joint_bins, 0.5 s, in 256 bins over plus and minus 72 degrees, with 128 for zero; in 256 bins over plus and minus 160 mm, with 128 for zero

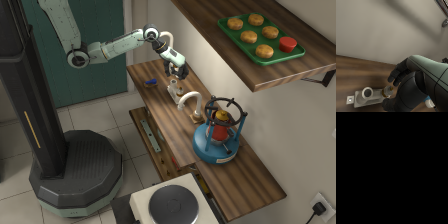R joints -7 3 108 -15 -77 23, 592 29 912, 0 -1 -100, 96 -29 0, 43, tips 19 25 149, 30 87 150, 8 87 150, -13 49 79. Torso joints 744. Base. Camera 396 -1163 1899, 10 68 -72, 99 -9 5

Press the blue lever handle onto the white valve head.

138 123 132 170 131 62 95 128 128 128 128 128 128 128 128 128 128 128 128 128 128 128 128
